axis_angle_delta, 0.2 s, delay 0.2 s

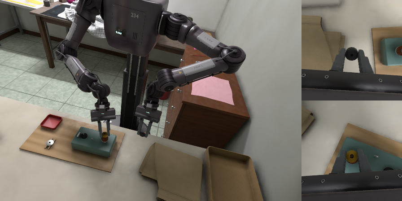R 490 65 126, 47 32 -82, 57 -82 0, 24. L 458 242 193, 53 3 -85, -1 -100 -4, 27. Camera 937 317 840, -73 -11 -67, -30 94 17

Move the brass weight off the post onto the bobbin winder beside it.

right position: -1.3 -3.7 1.6; rotation: 0.03 -0.04 -1.00 3.2; gripper: 1.9
left position: 0.0 0.0 0.0; gripper: 1.5
